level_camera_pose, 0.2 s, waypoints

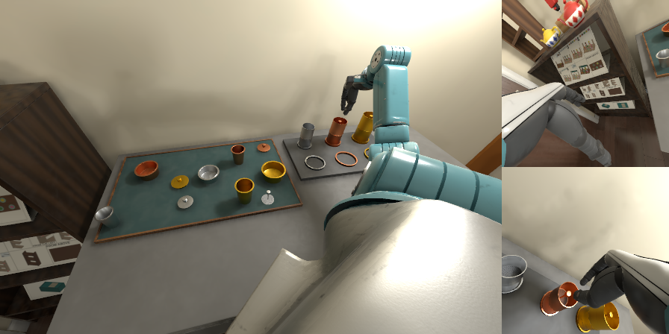R 345 359 658, 0 100 0, 1 0 100, 5, tips 15 32 124, 15 61 126, 6 43 73. L -500 313 -15, 0 100 0, 79 0 -62, 96, tips 15 12 123, 21 -106 124, 4 -106 125. Base. Head -52 45. Camera 1328, 0 71 71, 100 0 0
R586590414500600500501500600005t500500500i500500500m500500500 L375578246500600500579500438096t500500500i500500500m500500500 B500500500 E500500

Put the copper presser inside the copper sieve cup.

R586589414500600500502500600006t500497500i500502500m500501501 E504499
